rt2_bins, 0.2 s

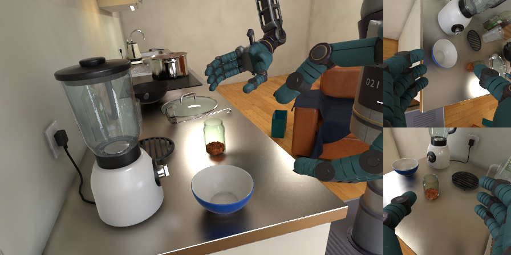R 606 -215 194, 80 50 -33, 55 -83 9, 140, tips 0 -86 233, 37 82 235, 0 82 235, -37 82 235. L 662 320 248, 58 -51 -64, -4 -80 60, 108, tips 0 76 232, 37 -60 235, 0 -60 235, -37 -60 235. Camera 895 625 434, -14 -90 -42, -97 20 -11

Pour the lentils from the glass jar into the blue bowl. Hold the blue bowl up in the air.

0 133 144 110 134 126 132 75 128 128 128 128 128 128 128 128 128 128 128 128 134 115 112 119 148 149 144 128 124 128 128 134 128 128 134 128 128 134 128
